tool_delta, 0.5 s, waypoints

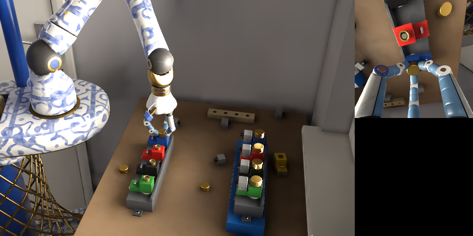R -48 841 1116, 1 100 1, -59 0 81, 22, tips 0 -20 146, 16 9 146, -15 9 146. Base. Camera 1758, 0 58 82, 100 0 0

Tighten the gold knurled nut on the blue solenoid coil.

R500501499500500488505t500497500i503502500m497502500 B500500500
